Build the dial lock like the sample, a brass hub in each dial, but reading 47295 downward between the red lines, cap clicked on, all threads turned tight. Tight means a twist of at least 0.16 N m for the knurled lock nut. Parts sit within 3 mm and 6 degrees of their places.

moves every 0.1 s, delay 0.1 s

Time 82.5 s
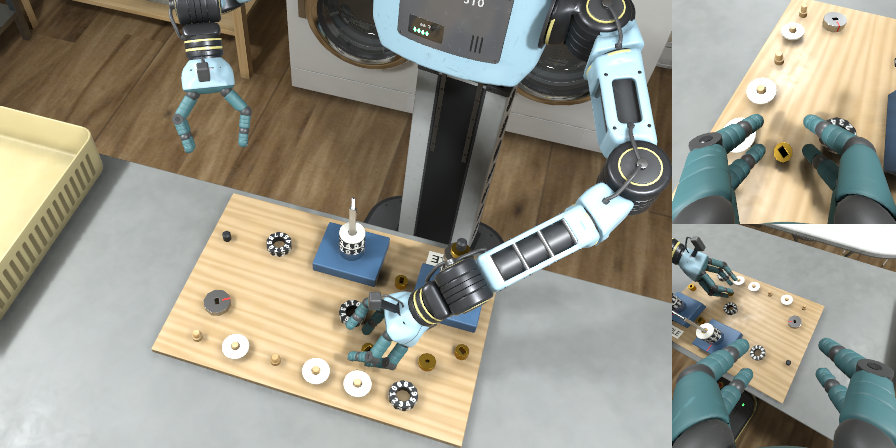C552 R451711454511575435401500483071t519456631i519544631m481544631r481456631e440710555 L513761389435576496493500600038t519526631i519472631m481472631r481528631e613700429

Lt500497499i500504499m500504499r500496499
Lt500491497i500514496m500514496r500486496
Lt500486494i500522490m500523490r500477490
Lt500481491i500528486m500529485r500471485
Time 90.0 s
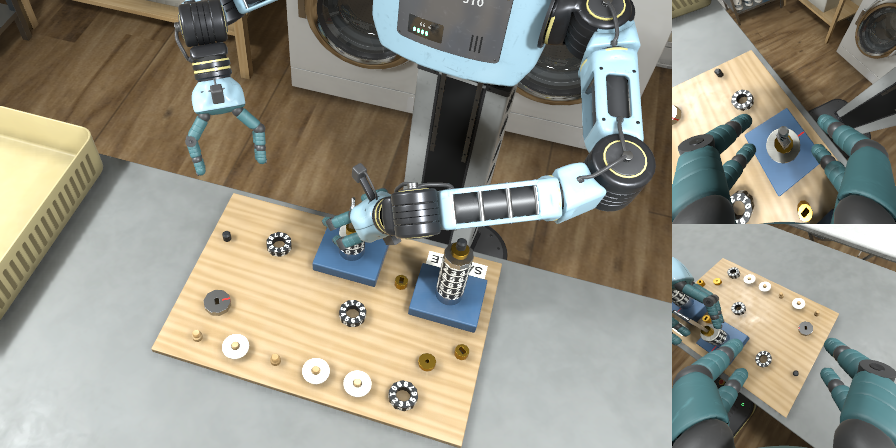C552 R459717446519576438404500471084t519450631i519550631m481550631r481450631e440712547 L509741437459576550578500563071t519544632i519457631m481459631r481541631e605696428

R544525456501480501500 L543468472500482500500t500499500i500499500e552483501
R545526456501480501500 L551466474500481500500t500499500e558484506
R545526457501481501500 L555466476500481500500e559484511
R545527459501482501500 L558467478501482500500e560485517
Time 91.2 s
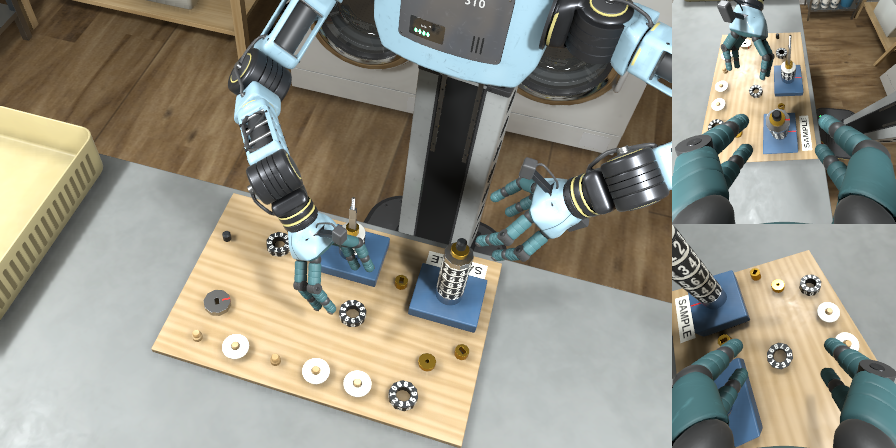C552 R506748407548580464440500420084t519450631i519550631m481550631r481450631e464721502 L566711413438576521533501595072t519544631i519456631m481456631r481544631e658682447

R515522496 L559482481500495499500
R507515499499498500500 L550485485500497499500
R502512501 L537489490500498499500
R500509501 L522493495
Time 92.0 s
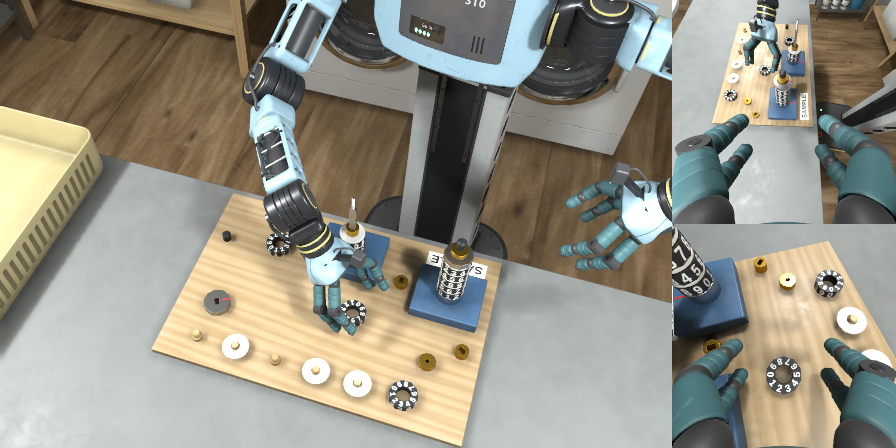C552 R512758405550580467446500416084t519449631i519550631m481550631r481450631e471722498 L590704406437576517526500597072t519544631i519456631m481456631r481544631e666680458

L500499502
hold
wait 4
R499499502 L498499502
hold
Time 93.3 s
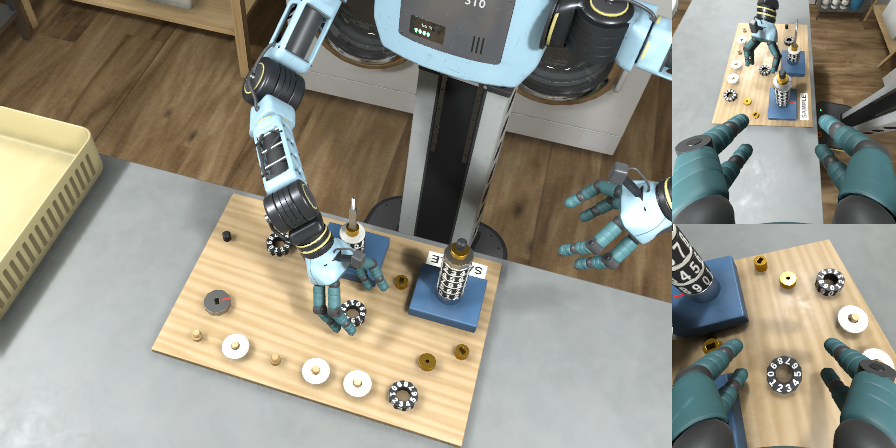C552 R511759405550580467445500416084t519450631i519550631m481550631r481450631e471723499 L589704406437576517526500597072t519544631i519456631m481456631r481544631e666680458

R499505501
R500509502t500512500i500488500m500488500r500511500
R500512502t500512500i500488500m500488500r500511500
R500512502t500512500i500488500m500488500r500512500
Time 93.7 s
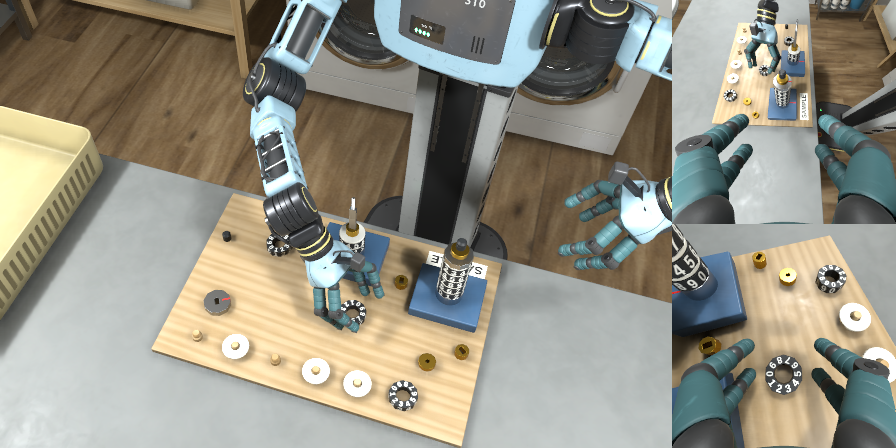C552 R511761405550580467445500416059t519463631i519538631m481538631r481461631e471723499 L589704406437576517526500597072t519544631i519456631m481456631r481544631e666680458

R499509501500499500500t500507500i500489500m500489500r500512500
R499505501t500505500i500495500m500495500r500505500
Rt500501500i500499500m500499500
Rt500506499i500493498m500491498r500509498
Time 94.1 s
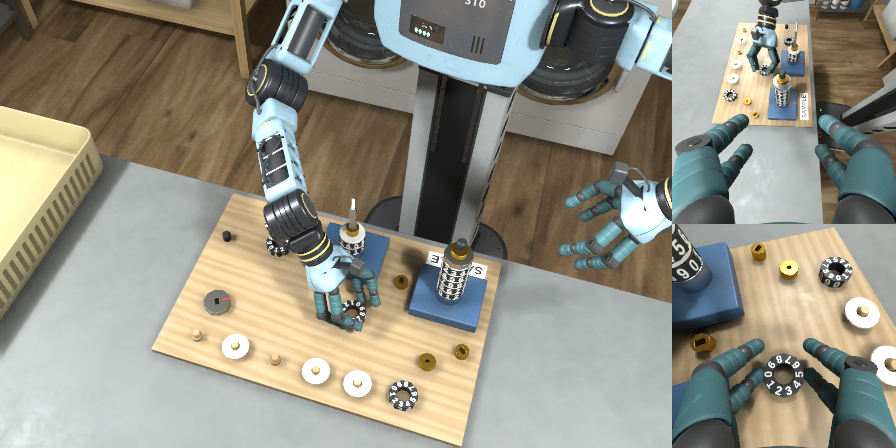C552 R511764405551580468446500416039t519473631i519528631m481529631r481470632e472724499 L589704406437576517526500597072t519544631i519456631m481456631r481544631e666680458

Rt500511497i500482495m500481495r500520495
Rt500517495i500474491m500472491r500528491
R500498501t500510496i500483494m500476492r500524492
R500494502t500491503i500512504m500497500r500504500
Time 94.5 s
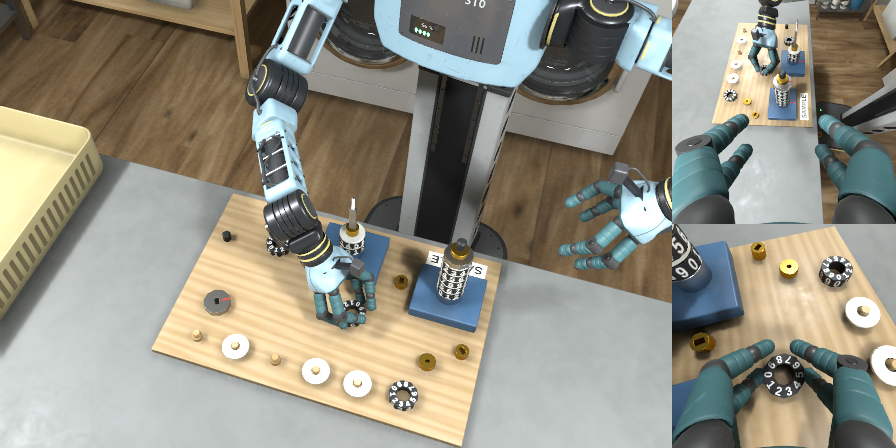C552 R511764405550580468446500416007t519486628i519510626m481528631r481471631e472724499 L589704406437576517526500597072t519544631i519456631m481456631r481544631e666680458

R500489502500501500500
R500483502500503500500m500496500r500505500
R499477501500507500500t500496501r500506499
R499467502500512500500m500494499r500507499
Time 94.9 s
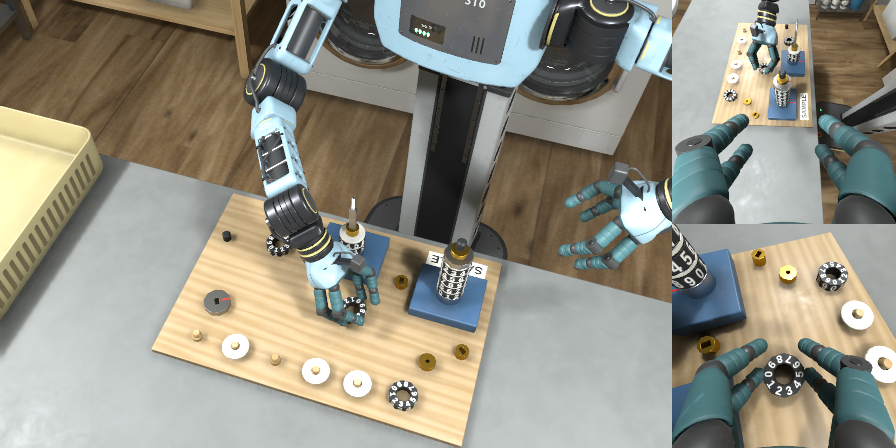C552 R511760405550580467444500417033t519475631i519524631m481529632r481471632e471723499 L589704406437576517526500597072t519544631i519456631m481456631r481544631e666680458

R499459504500516499500i500501500m500493499r500508499
R498453507500520499500m500492499e487494506
R498450509499522500500m500491499r500509499
R497450513500522500500m500490499r500509498
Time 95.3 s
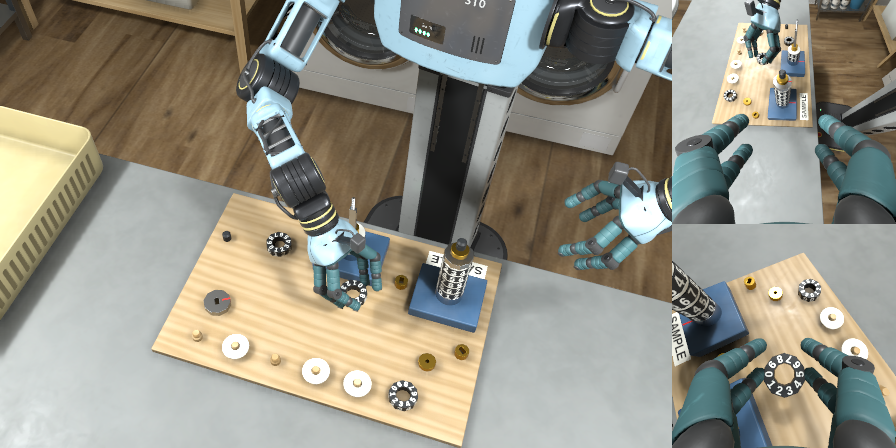C552 R511746406542580457429500430035t519474631i519525631m481529632r481471632e468723501 L589704406437576517526500597072t519544631i519456631m481456631r481544631e666680458

R497451516500522500500r500510498
R497452521500522499500m500489498
R498454524500523500500r500511498
R498457529500523500500m500488497r500511497
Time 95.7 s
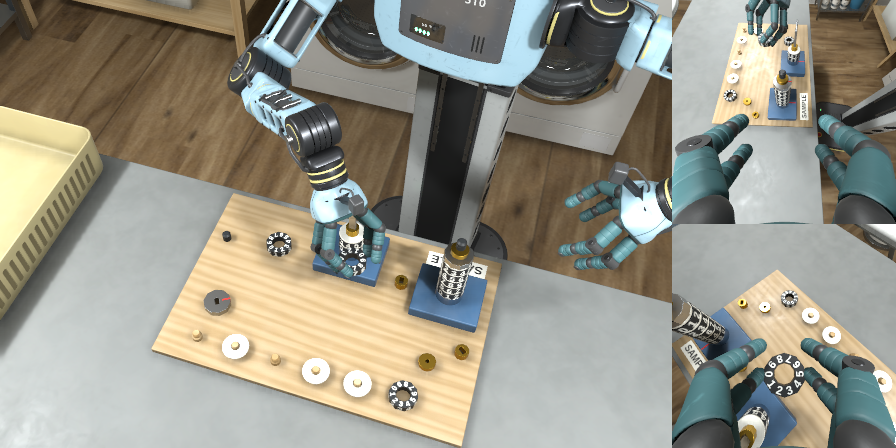C552 R509730411529580447413500451035t519474631i519525631m481529632r481471632e464720502 L589704406437576517526500597072t519544631i519456631m481456631r481544631e666680458

R498460533500523500500m500487497r500512497
R499467539500523500500
R500475542501522500500m500486497r500513497
R500489541501520500500m500486496r500514496
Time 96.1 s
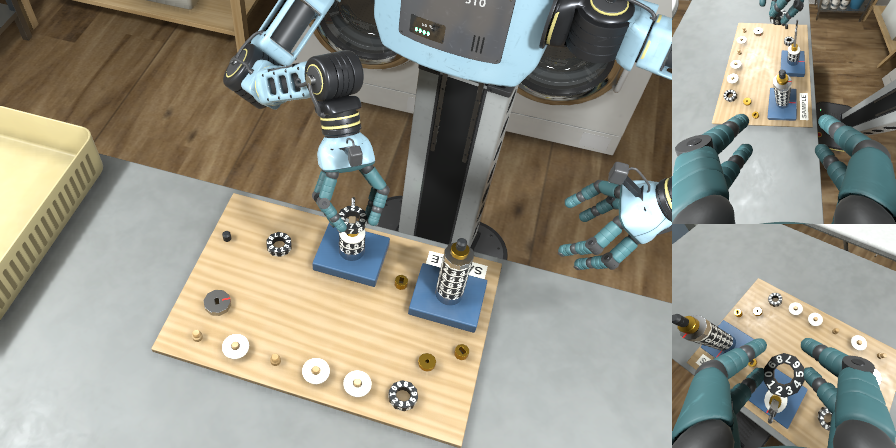C552 R508716423514579441403499477035t519474631i519525631m481529632r481471632e462719502 L589704406437576517526500597072t519544631i519456631m481456631r481544631e666680458

R500502537501517500500m500485496
R500513526501512500500r500515496e498509510
R501518515501507500500m500485496e498508510
R500518507m500484496r500516496
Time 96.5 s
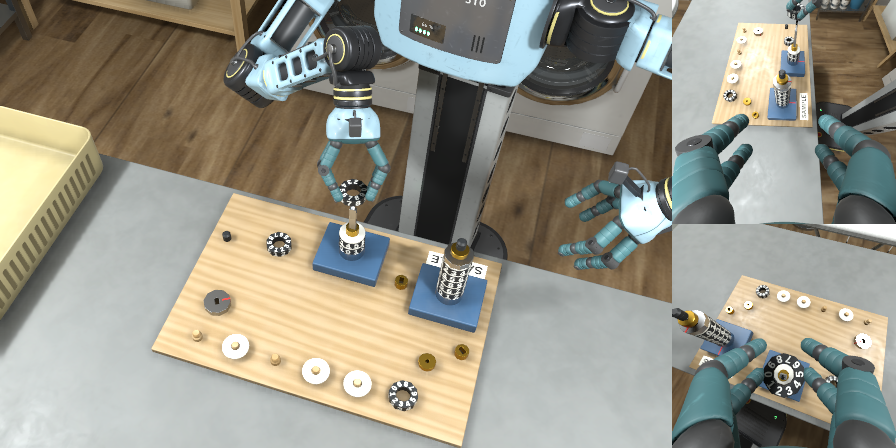C552 R508717434502579439400500496035t519474631i519525631m481528632r481471631e462721505 L589704406437576517526500597072t519544631i519456631m481456631r481544631e666680458

R500516503r500517496
R500513502m500483495r500517495
R500511502500500500500r500518495
R499508502m500482495
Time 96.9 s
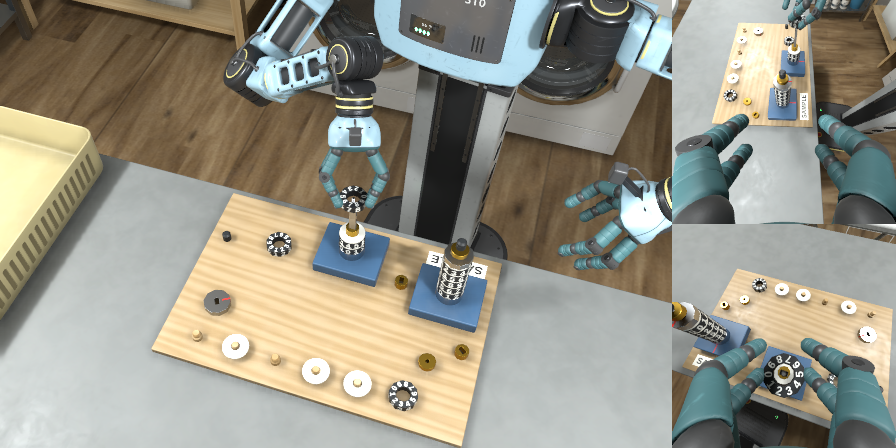C552 R508722434501580440400500497035t519474631i519525631m481528632r481471631e461723508 L589704406437576517526500597072t519544631i519456631m481456631r481544631e666680458

R499506502r500519495
Rm500481495
Rr500520495
Rm500480494r500520494
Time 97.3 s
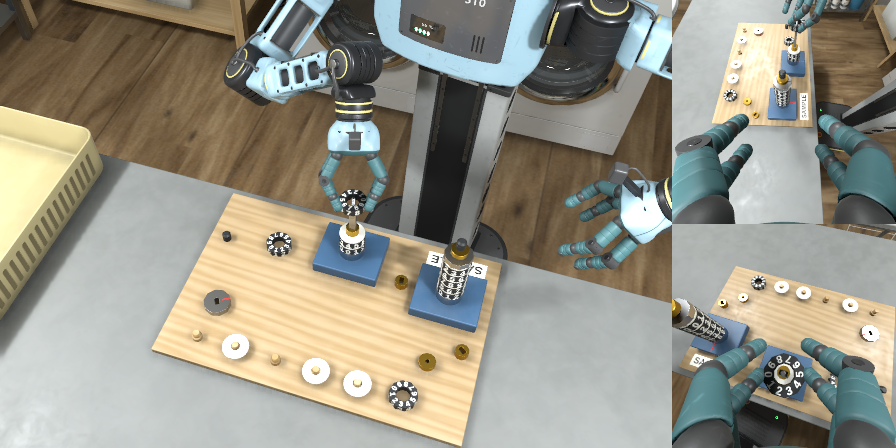C552 R508724434501580440400500497035t519474631i519525631m481528631r481472631e461725510 L589704406437576517526500597072t519544631i519456631m481456631r481544631e666680458

R500499501r500521494
Rm500479494
Rr500522494
hold
Rm500478493r500523493
hold
Rm500477493r500524493
R499500502t500495500i500505500m500482494r500519494
R500506502500501500500t500493500i500507500m500484495r500517495
R500513502m500485495r500516495
R500524501m500486495r500515495
R500532501r500514495
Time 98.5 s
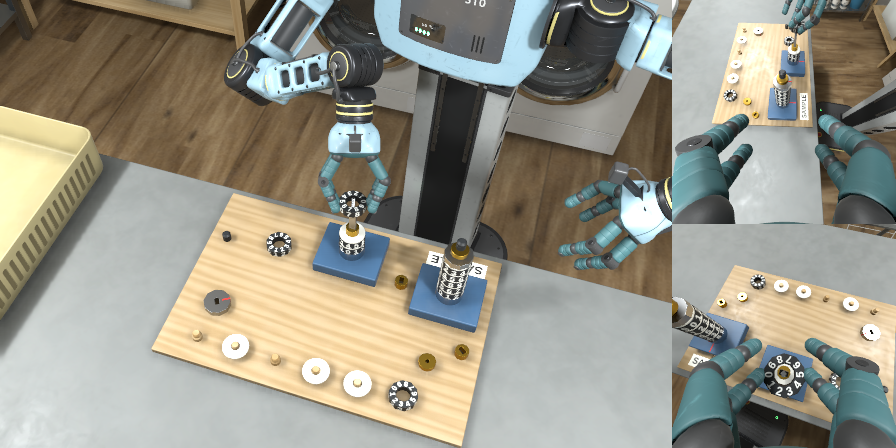C552 R508726435501580440400500498045t519469631i519530631m481529631r481472631e461725510 L589704406437576517526500597072t519544631i519456631m481456631r481544631e666680458

R499533502m500487496r500513496
R499529502
R499523502m500488497r500512497e497505512
R500518502r500511497
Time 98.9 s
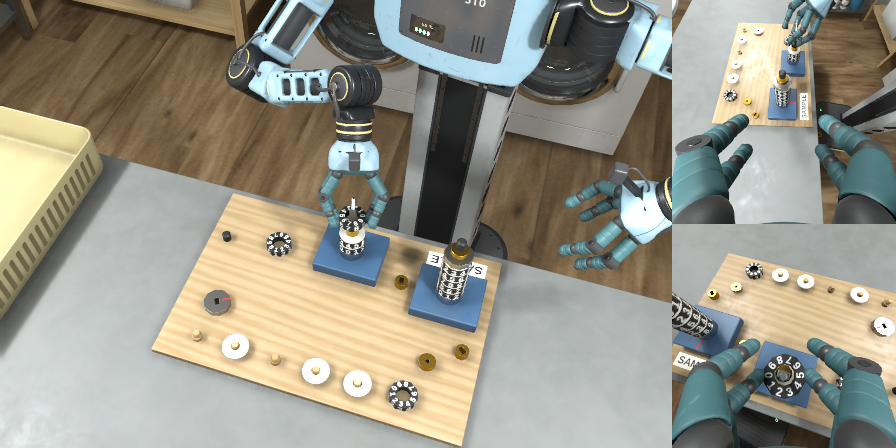C552 R508737434501580440400500498048t519468631i519532631m481529630r481472630e461729516 L589704406437576517526500597072t519544631i519456631m481456631r481544631e666680458

R500514501m500489498r500510498
R500510501m500490498
R499507502r500509498
R499503502m500491499
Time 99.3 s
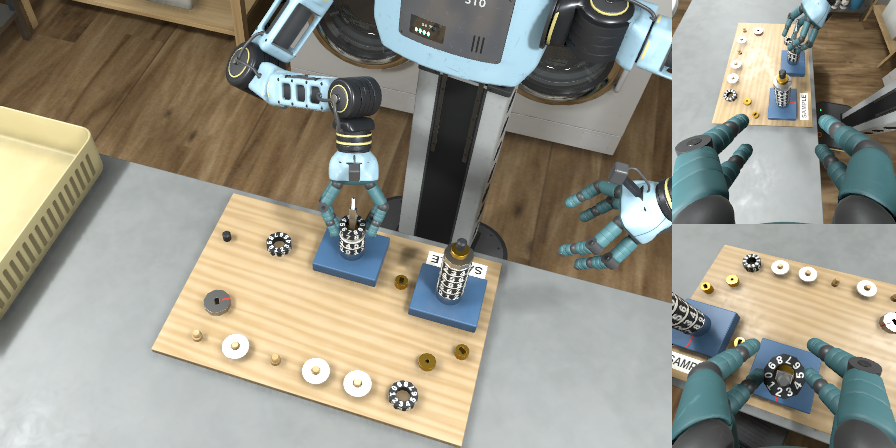C552 R508743434501580440400500498048t519468631i519532631m481529630r481471630e460730519 L589704406437576517526500597072t519544631i519456631m481456631r481544631e666680458

Rm500492499r500508499
Rr500507499
Rm500493499r500506499
Rt500496500i500504500m500497500r500502500
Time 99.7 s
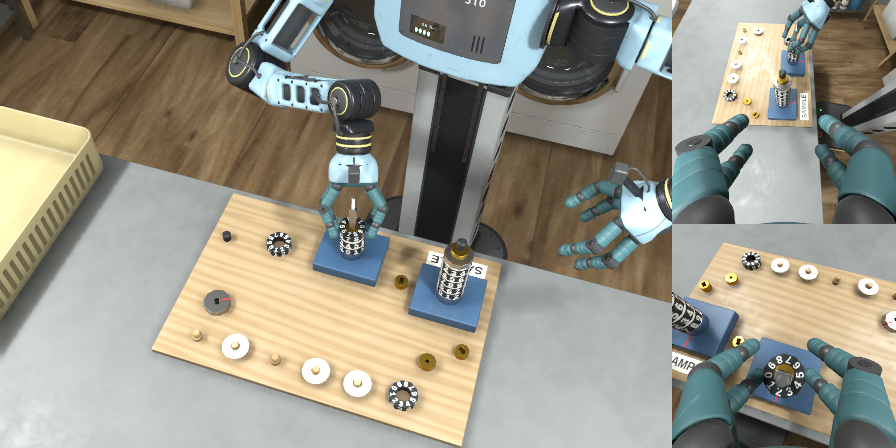C552 R508744434501580440400500498048t519468631i519532631m481529631r481471630e460730519 L589704406437576517526500597072t519544631i519456631m481456631r481544631e666680458

Rt500484500i500516500m500512501r500488501
R500498501t500482500i500518500m500519501r500482501
R500493499m500521500r500479500
R499486495r500486499
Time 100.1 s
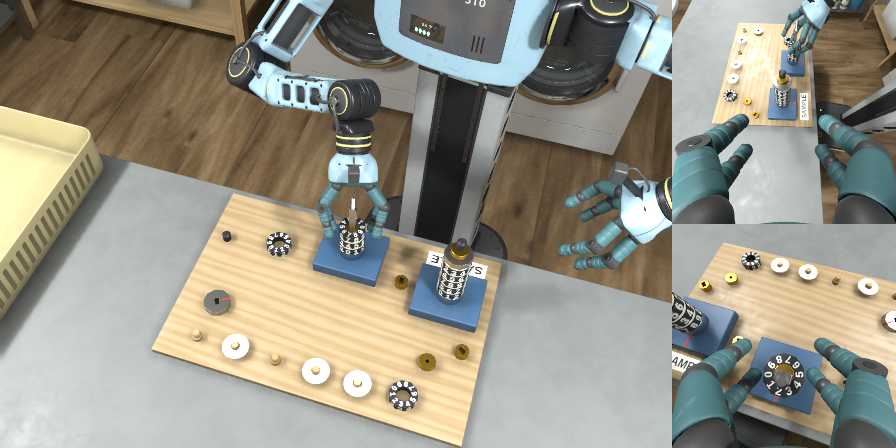C552 R508744435501580440400500498071t519455632i519543632m481537632r481463632e460730519 L589704406437576517526500597072t519544631i519456631m481456631r481544631e666680458

R496473486499500500500m500507499r500493499
R492462477498500500500
R483460467497500500500e500480472
R474467459497500500500e497478475
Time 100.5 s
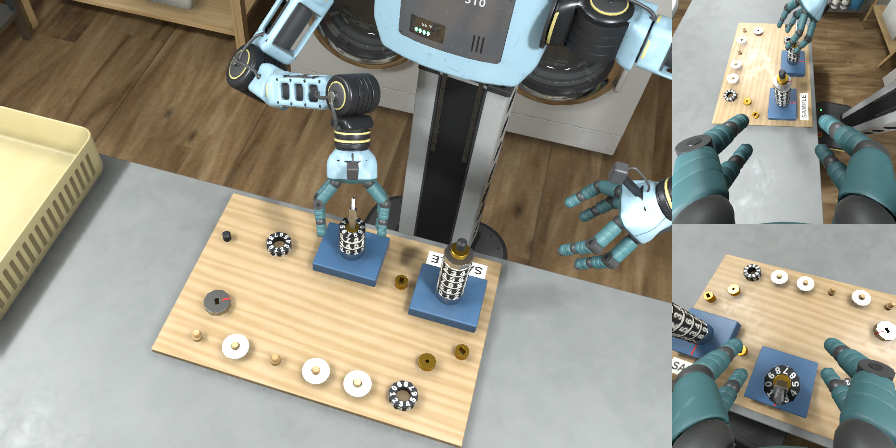C552 R507736430501579439400500498084t519449631i519550631m481550631r481450631e461728514 L589704406437576517526500597072t519544631i519456631m481456631r481544631e666680458

R463484455
R456500455497500500500
R451514458
R450522461497500500500
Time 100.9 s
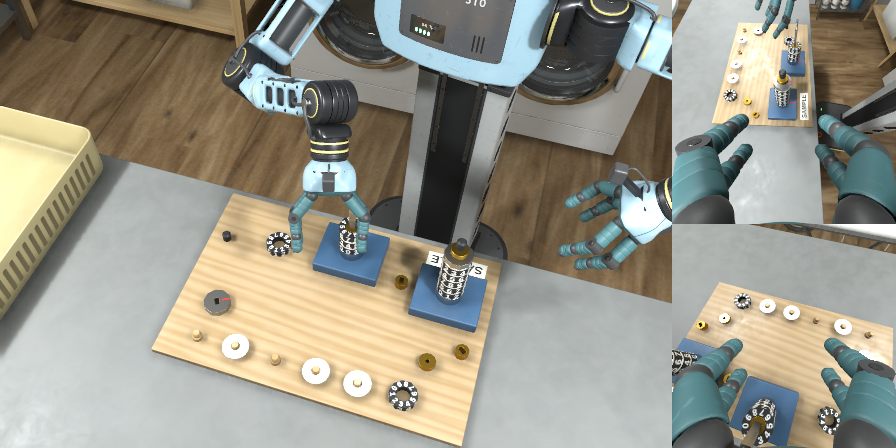C552 R497729415501578438400500498085t519449631i519550631m481551631r481450631e461722507 L589704406437576517526500597072t519544631i519456631m481456631r481544631e666680458

R449527464497500500500
R449531466
R449533468
R450535469498500501500
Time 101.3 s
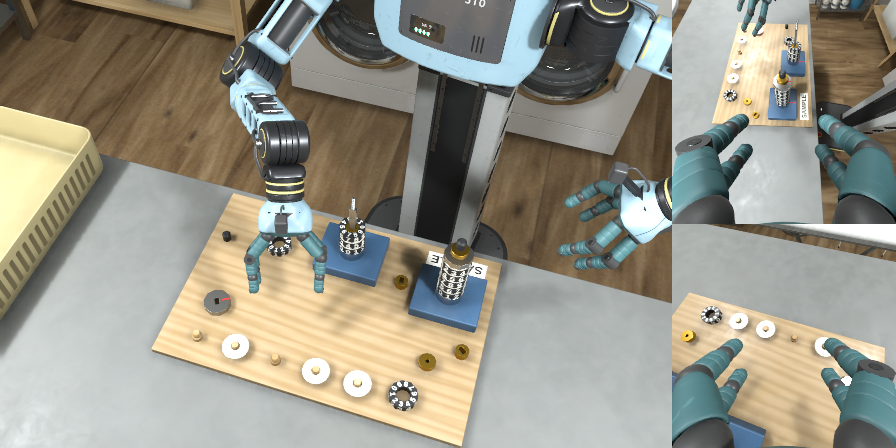C552 R480737400502577436400501498085t519449631i519550631m481551631r481450631e460720506 L589704406437576517526500597072t519544631i519456631m481456631r481544631e666680458

R453536472
R458536476498501501500
R470531484
R482524491
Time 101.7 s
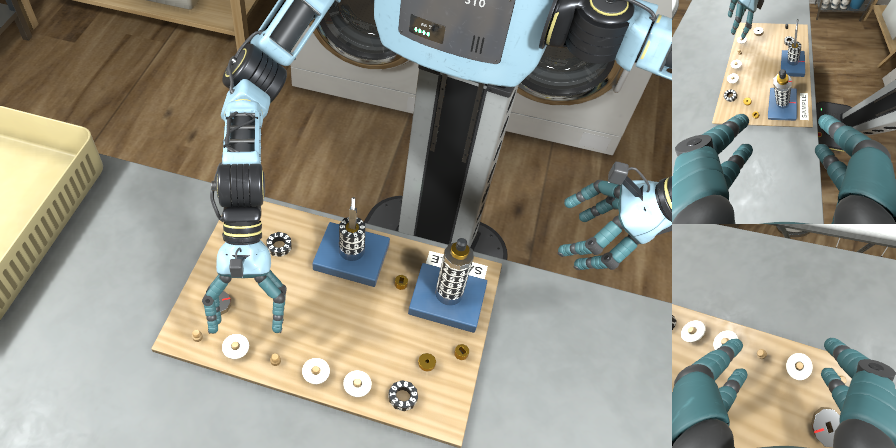C552 R464749389502576435400500497085t519449631i519550631m481551631r481450631e463718501 L589704406437576517526500597072t519544631i519456631m481456631r481544631e666680458

R491517497
R496512500
R498509502e500499499
R499507502
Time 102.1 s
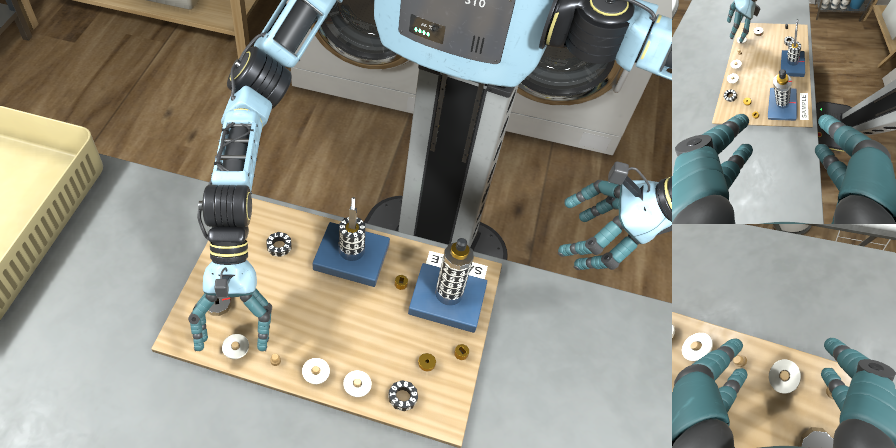C552 R460756386501576435400500498085t519449631i519550631m481551631r481450631e465718499 L589704406437576517526500597072t519544631i519456631m481456631r481544631e666680458

R499505502
hold
hold
R500500502
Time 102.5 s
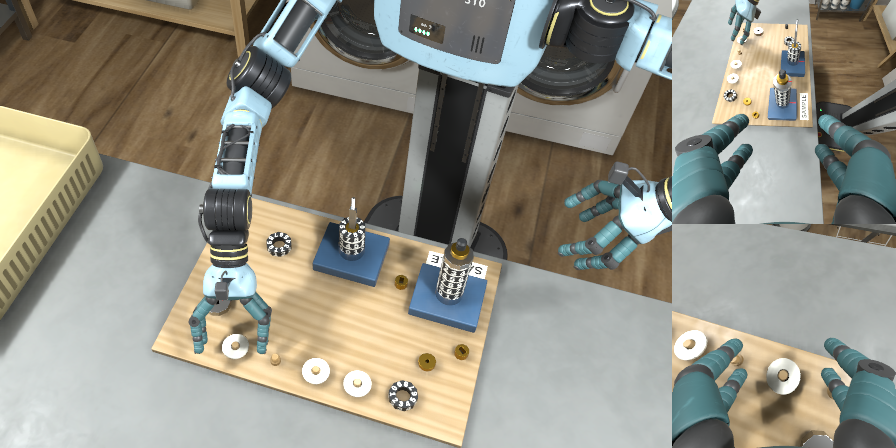C552 R459758386501576434400500498085t519449631i519550631m481551631r481450631e465718499 L589704406437576517526500597072t519544631i519456631m481456631r481544631e666680458

hold
R500500502
hold
Rt500504500i500496500m500495500r500505500
R500502501t500511500i500489500m500487500r500513500
R500505501t500511500i500489500
R500509501t500511500i500489500m500488500r500512500
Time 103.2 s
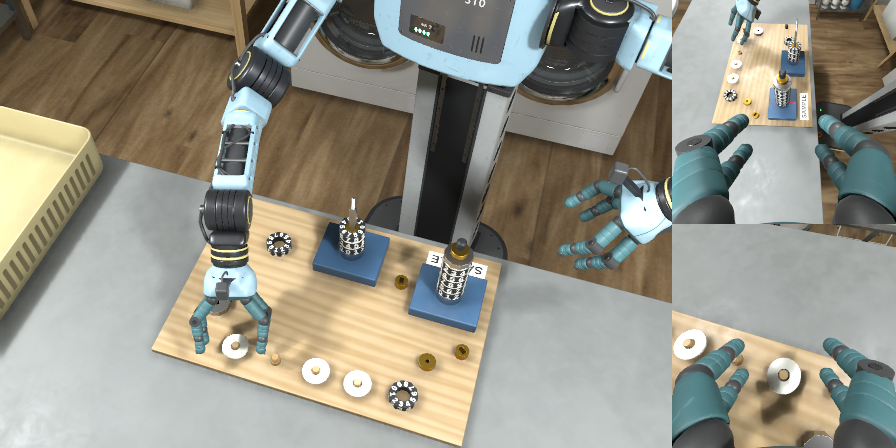C552 R460759387501575434400500498077t519453631i519547631m481547631r481454631e465718499 L589704406437576517526500597072t519544631i519456631m481456631r481544631e666680458

R499511502t500511500i500489500m500488500r500512500
R499511502t500512500i500488500m500488500r500512500
R499509502t500503500i500495500m500495500r500505500
Rt500514497i500479495m500479495r500521495
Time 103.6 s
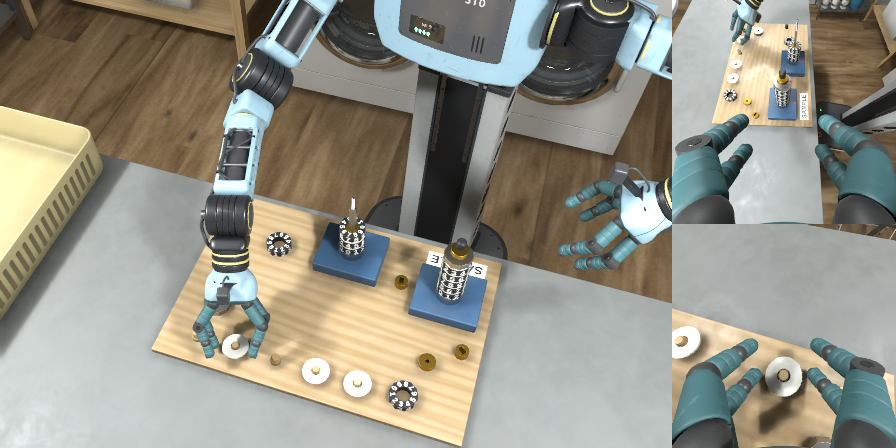C552 R460762386501575434400500498050t519468631i519534631m481532631r481468631e466718499 L589704406437576517526500597072t519544631i519456631m481456631r481544631e666680458

R500502502t500503499i500496499m500496499r500504499
Rt500514497i500481495m500481495r500519495
Rt500497501i500505502m500500501r500500501
hold
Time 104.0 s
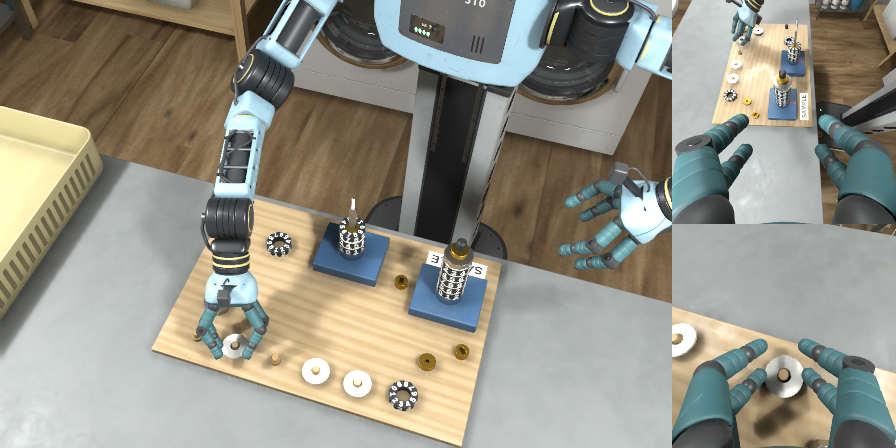C552 R460764387501576434400500498029t519476630i519522629m481527630r481473630e466719499 L589704406437576517526500597072t519544631i519456631m481456631r481544631e666680458

hold
R500495501i500505501
R500490501m500498500r500502500
R503480504
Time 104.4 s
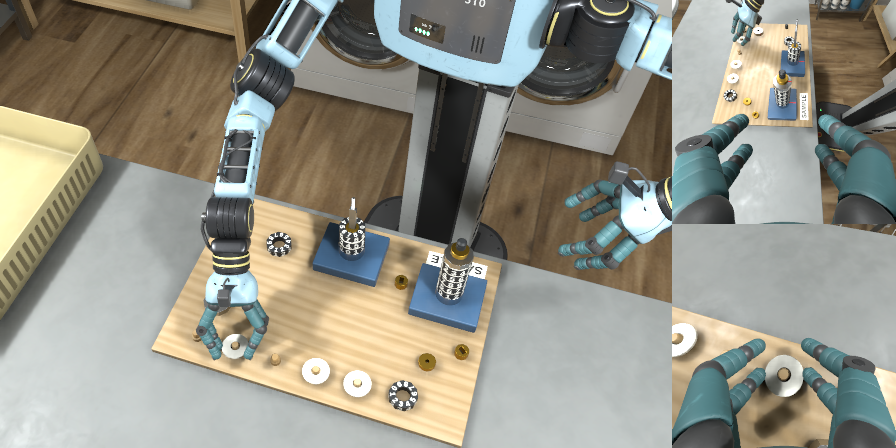C552 R460764387501576435400500498037t519473631i519526631m481529632r481471632e466719499 L589704406437576517526500597072t519544631i519456631m481456631r481544631e666680458

R507473508
R515463515m500497499
R524457522r500503499
R531454529e485502517
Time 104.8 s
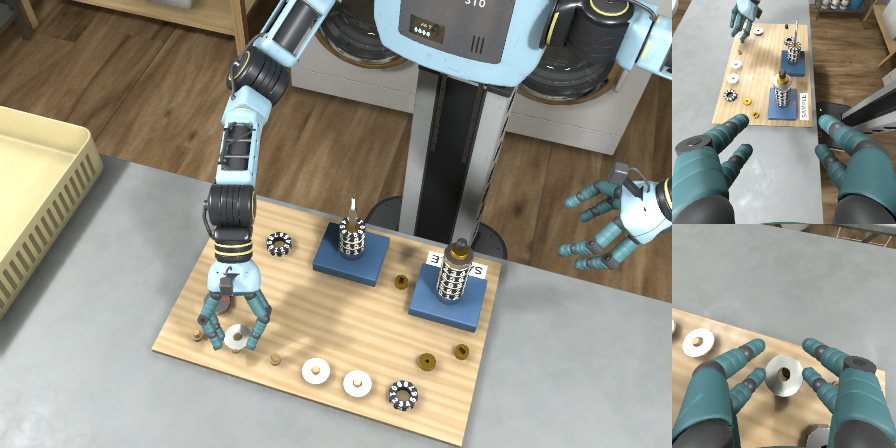C552 R462755388501575434400500498038t519473631i519527631m481528632r481472632e463719501 L589704406437576517526500597072t519544631i519456631m481456631r481544631e666680458

R535455532
R537457534r500503499
R538459534m500497499
R540460535r500504499
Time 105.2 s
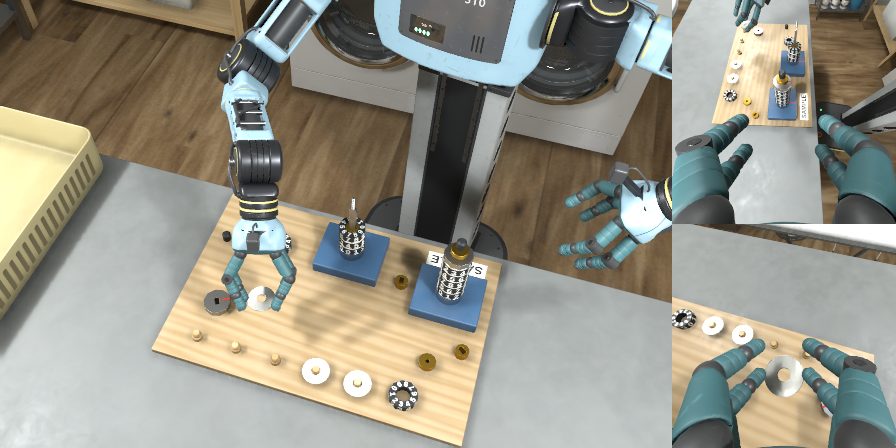C552 R473740399500575434400499498038t519473631i519527631m481528631r481472631e458720507 L589704406437576517526500597072t519544631i519456631m481456631r481544631e666680458

R540461536m500496499
R541463538m500496500e498498499
R541466539e499497497
R542470541
